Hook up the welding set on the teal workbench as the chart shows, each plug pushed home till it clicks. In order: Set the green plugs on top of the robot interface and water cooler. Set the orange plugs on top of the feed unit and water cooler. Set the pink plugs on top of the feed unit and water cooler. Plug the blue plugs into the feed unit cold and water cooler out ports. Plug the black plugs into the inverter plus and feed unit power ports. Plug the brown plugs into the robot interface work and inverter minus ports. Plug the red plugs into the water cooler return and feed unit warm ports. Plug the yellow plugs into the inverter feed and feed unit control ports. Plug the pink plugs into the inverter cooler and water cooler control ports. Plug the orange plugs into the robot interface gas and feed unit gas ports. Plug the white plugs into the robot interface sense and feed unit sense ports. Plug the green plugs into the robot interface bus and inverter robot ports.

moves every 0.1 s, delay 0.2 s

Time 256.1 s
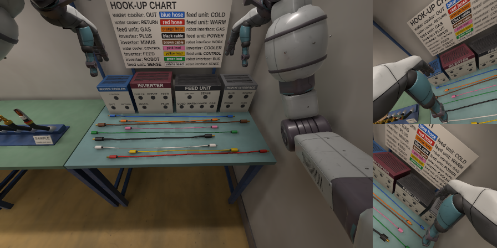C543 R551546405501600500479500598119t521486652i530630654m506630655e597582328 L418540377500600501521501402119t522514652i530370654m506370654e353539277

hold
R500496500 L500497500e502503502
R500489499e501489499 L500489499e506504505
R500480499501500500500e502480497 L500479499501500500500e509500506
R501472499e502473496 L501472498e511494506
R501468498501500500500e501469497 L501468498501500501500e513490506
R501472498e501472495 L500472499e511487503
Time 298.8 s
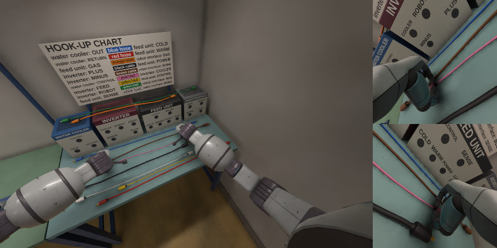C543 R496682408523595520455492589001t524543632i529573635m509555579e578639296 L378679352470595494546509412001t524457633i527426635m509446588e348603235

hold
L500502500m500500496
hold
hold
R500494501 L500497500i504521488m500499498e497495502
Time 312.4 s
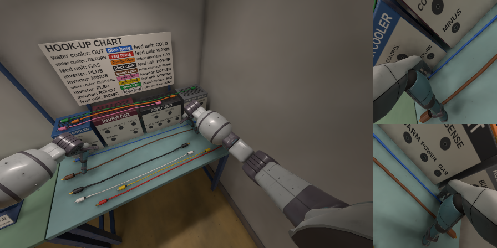C543 R509675428534594499456517588085t521486652i521630653m509555592e573623317 L349673356481595474544484411085t522514652i522370652m509446593e342592237

R506500489t500503501i500496501 L508500482t500497501i500506502
R506500490 L508500483499500500500i500505501
R505500492i500496501 L507500486t500499500
R503501494t500504500 L505500491t500497500
R502500497t500505501i500492502 L503500495t500494501i500502500m500500499
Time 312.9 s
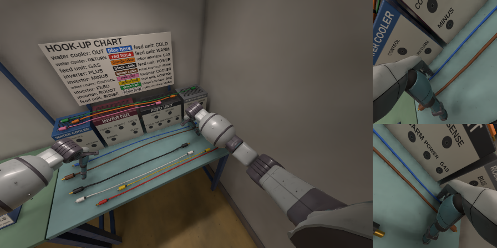C543 R512675423534594499456517588080t522490653i521625654m509555592e577625314 L353673348481595474544485411078t522510653i522378655m509446593e339590232

R501497499t500516503i501480503m500500497 L501497498t500482503i500513502m500500497
R500494500t500529503i502467502m500499496e503496504 L500494499t500469503i501526501m500501496
R500490501t501535501i503465499m500500496 L498490501t501465501i502529499m500500496
R500487502t501527498i502475497m500500496 L498487501i502519497m500500496
R499487503t499474497i498514497m500500504 L497486502t499525497i498467496m500500505
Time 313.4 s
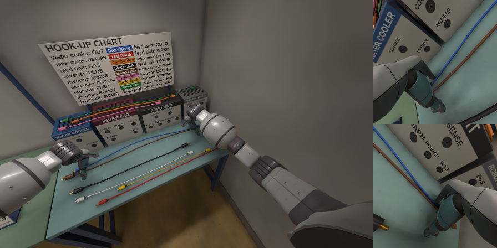C543 R513674421534594499456517588059t522502655i522609657m509555591e580625314 L355672345481595474544484411056t522497655i522395658m509446590e339588229

R499487504t499469497i498517491 L496487502t499529497i498464497
R500488506501500500500t500478497i500510486 L494489503501500500500t499519497i498478497
R500489508502500500500t500500498i502496483 L493490503t500499498i500501498
R500491509502501501500t500507500i502493489 L491491503502500501500t500492500i500508500
R500492510503501502500t500509500i502492495 L490492504503499502500t500492498i500509499
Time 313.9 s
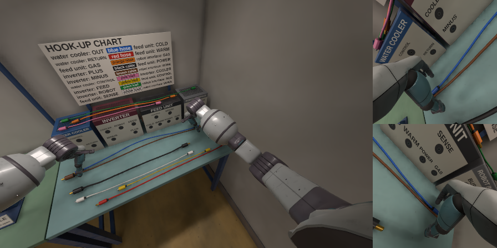C543 R513667423534594499456516589053t521501654i523596646m509554592e580623316 L353665346481595474544485411060t521497654i522385655m509446593e337586229

R500494510504501502500t500509496i501491499 L489494504504499502500t501491492i500510493
R500496511504501501500t501511489i501490500 L489496504504499502500t502489484i501510488
R500497511504501501500t502512483i500495500 L489497504504499502500t502491483i502509484
R500499511504501502500t502511485i501495500 L489499505504500502500t502494489i503508488
R500501511505501502500t501509491 L489501505504500502500t500493495i502509493
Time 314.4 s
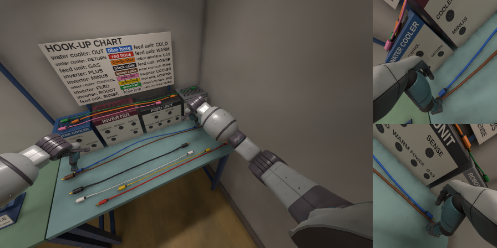C543 R512663429531595504458510590032t522515649i526582635m509554592e579622317 L347661348478595479545491411037t523481645i522402647m509446593e336584227

R500501511505501502500t500509497 L490501504504499503500t500491498i501509498
R500502510504501502500t500507499i500499500 L491502504504499503500t500491500i501505500
R501503509504501502500t501507499 L491503504504499502500t500494500i500505500
R501504508505501502500t501504499 L491505503504499502500t500499500i500505500
R500505507505501502500t500503500 L492505502505500502500
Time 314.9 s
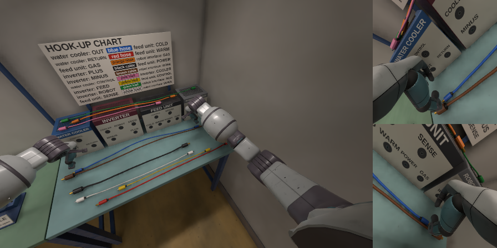C543 R512663435528595511459502591013t524532634i527578635m509554592e578622317 L341661351474596486547499412017t524468633i525415635m509446593e336584226

R500505506504501502500t500503500 L494505502504500502500t500499500i500502500
R500504504503501501500t500504499i501495498m500500499 L496504502503499502500t500497500
R500504503503501501500t501511495i502488494m500500496 L498504501503499502500t501496498i501505498m500500498
R500504501t500501500i500501500m500500501 L499503500t501489495i502512495m500500496
Ri499506503 L500502500t500499500i500499500m500499500
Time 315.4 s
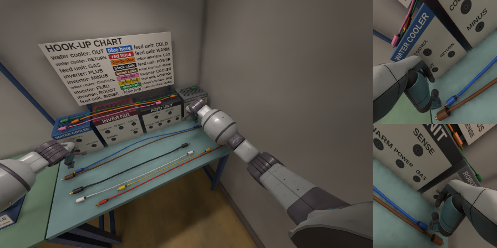C543 R512665439525595517461494592006t524538633i527576635m509554592e577624316 L337664353471595492548507412012t524465633i526420635m509446593e336585225

Li499494502m500500502
hold
Lt500502501
R501500501 L499500499t500499501i500501501
R508498504 L494498496t500498500i500501500m500500499e496492497
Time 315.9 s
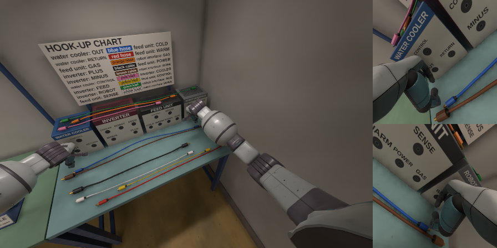C543 R512666439525595518462492592006t524539633i526577636m509554593e577624315 L337665353470595493548509413009t524462633i526421635m509446593e337585224

R516497508 L488498492500499500500t501494498i501504498m500500497
R521500511501499500500 L484500489500497500500t500499500i500501500m499500500
R523505511501498500500 L484504488500496500500t500498499i500503499m500500499
R520513509500498501500 L486512490500496500500t499503501i499499501m500500502
R516519508500498501500 L488519492500497500500i500499501
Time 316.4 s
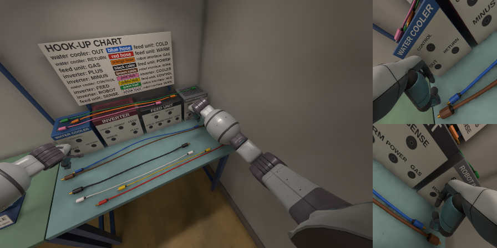C543 R518666442525595519461492592006t524539633i526577636m509554593e580623315 L333664349470595493549509414004t525459632i527423634m509446591e335582222

R510524506 L492524495500498500500t500502501
R506524504 L495524497
R502521501 L498521498
R501515500 L500515499
R501510500 L500512498
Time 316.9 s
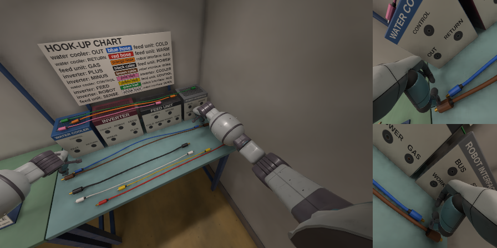C543 R526676446524595519459492591006t524539633i526577636m509554593e582623314 L327674345471595491554508416007t524461633i526422635m509446593e336585220

R501509499t500499501 L500514497
R503506492e510502494 L504514491501500501500
R506506484 L509514484t503502501
R506504481t500498501 L513513481t504505503
R503504481 L515514483t506507504
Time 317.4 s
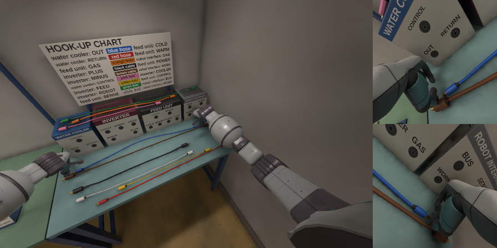C543 R526681445524595519459492591005t524540633i526577636m509554593e582624314 L328676346472596490554507416003t522457631i526422635m509446593e336586222

R494503486 L516512495t506508505
R486502492t503497501 L517512504t507510505e504509504
R482502494t504498500 L516512509t508509504e505511508
R482502494 L517512510t510508504
R482502494t505500500 L517512509t512506503
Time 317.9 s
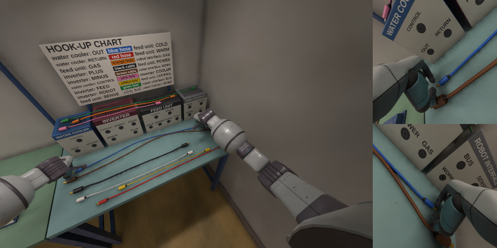C543 R525681437524595519459492591007t521538634i526577636m509554593e586627309 L335677341472595490554507416005t519459632i526422635m509446593e336586220

R483501495 L516511508t513505503
R486502496t506502500 L514512507t514503502
R489502497 L511512506t514501501
L508512504t514500500
Rt504502500 Lt514498499
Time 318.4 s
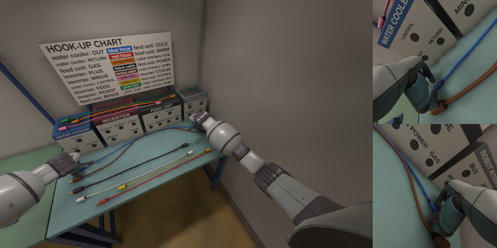C543 R518681433524595519458492591009t523536634i526577636m509554593e583629308 L342677346472596490553506415011t520466635i526422635m509446593e338590224

R497503501t503503499
Rt500504500i500496500 Lt495496500i500504500
Rt499505500i501495500 L500503500t491496500i500505500
Rt499505500i501495500 Lt492496500i501505500
Rt500504498i501496498m500500499 Lt497497500i501505500
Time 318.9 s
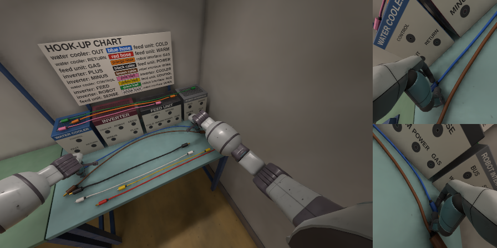C543 R517681432524595519458492591007t525538634i526577636m509554593e583630307 L344679346472596491554508416008t532463634i526423636m509446593e339592223

Rt502512494i502488494m500500496 Lt499500500i500501500
Rt502519490i503482490 Lt500494496i501506496m500500498
Rt503521489i503482489m500500496 Lt501487493i502513492m500501496
Ri503482489m500500496 Lt503481490i504518489
Rt504521489m500500496 Lt503482491m500500496
